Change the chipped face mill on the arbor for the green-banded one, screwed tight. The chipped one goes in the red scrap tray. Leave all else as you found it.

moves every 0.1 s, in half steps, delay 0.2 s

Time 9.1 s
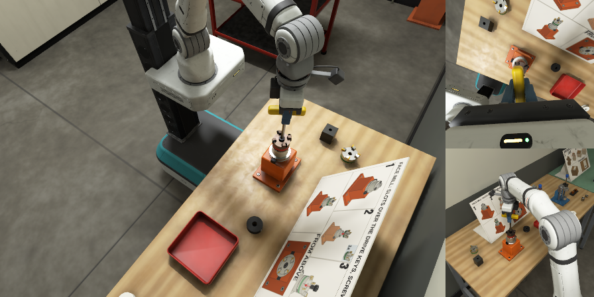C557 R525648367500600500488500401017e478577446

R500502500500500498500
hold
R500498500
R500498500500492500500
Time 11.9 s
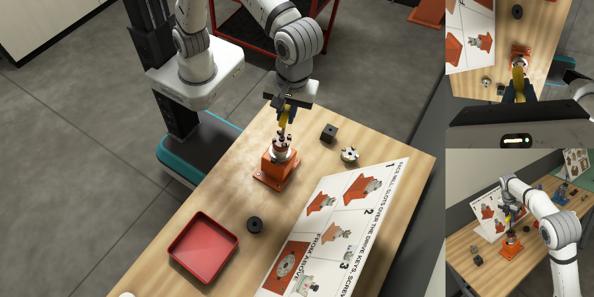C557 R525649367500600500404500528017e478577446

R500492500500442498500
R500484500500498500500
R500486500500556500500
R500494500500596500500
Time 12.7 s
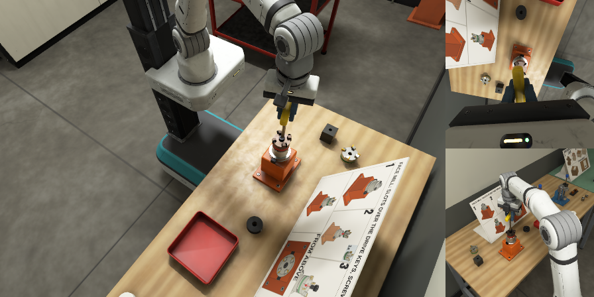C557 R525647367501600500409500542017e478577446

R500500500500614502500
R500498500500614500500
R500498500500614500500
R498498500500614500500
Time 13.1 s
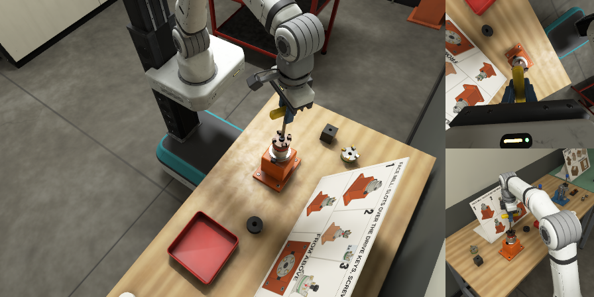C557 R525647367500600500473500596017e478577446

R498500500500616500500
R500500500500616500500
R500498500500614500500
R500498500500614500500
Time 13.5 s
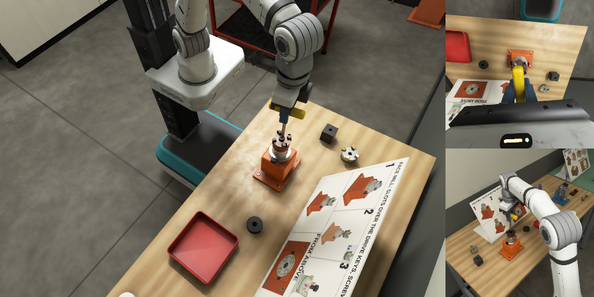C557 R525647367500600500547500588017e478577446

R498500500500614500500
R498500500500614500500
R500498502500616500500
R500498502500616500500
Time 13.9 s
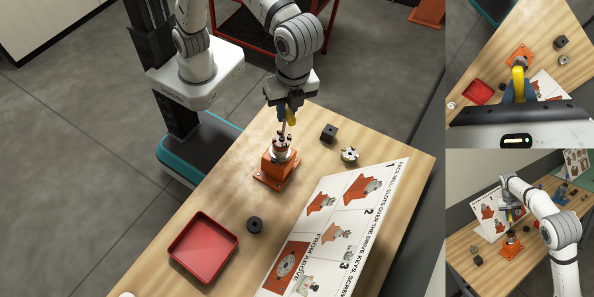C557 R525647367500600500599500511017e478577446

R500498500500614500500
R500500500500614500500
R500500500500616500500
R500500502500616500500
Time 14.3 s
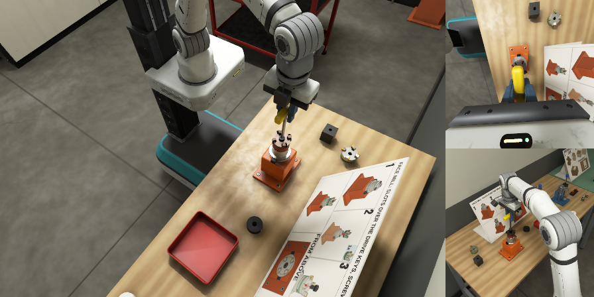C557 R525647367500600500572500431017e478577446

R500498500500614500500
R500500500500606500500
R500508500500566500500
R500514500500524500500
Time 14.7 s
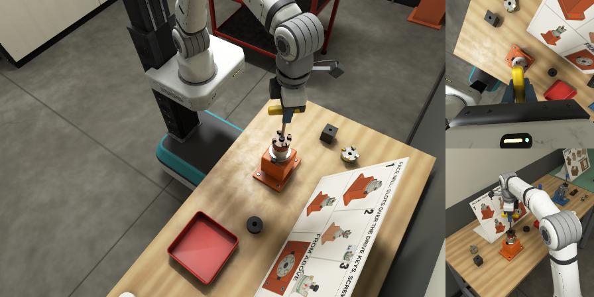C557 R525647367500600500504500400017e478577446

R500510500
hold
hold
hold
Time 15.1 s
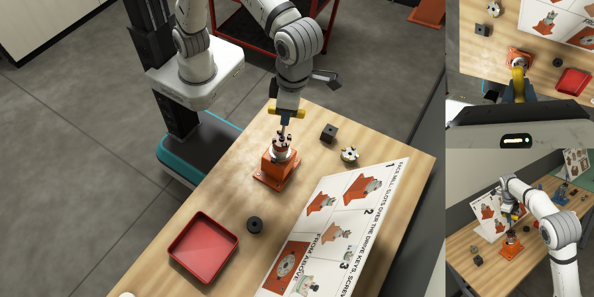C557 R525649367500600500474500403017e478577446

R500498500500452500500
R500498500500402498500
R498498500500384498500
R500498500500384498500
R500498500500384500500
